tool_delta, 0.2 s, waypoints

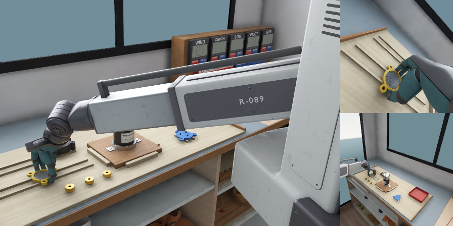R -333 546 853, 1 100 0, -71 0 70, 51, tips 15 13 122, 21 82 123, 4 77 123, -12 72 120, -28 75 108. Base. Camera 572, 1 38 92, 100 -3 0

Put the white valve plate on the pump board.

R499500501500500499485t500509499i500494500m500497499r500500500l500500500 B500500500
